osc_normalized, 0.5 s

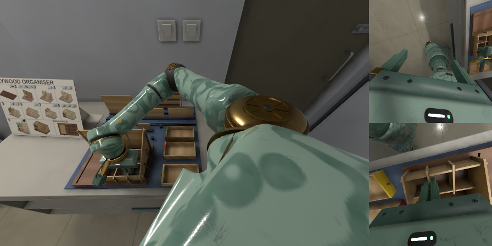R 399 -149 57, 0 0 -100, 87 49 0, 3. L 402 219 361, 0 0 -100, 0 -100 0, 110. Base. Head -62 46. Camera 109 -71 543, 33 -61 -72, -88 -48 0

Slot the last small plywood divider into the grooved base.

[0.002, 0.001, -0.002, 0.000, 0.000, 0.000, 0.71, 0.000, 0.000, 0.000, 0.000, 0.000, 0.000, -1.00, 0.000, 0.000, 0.000, 0.000, 0.000]
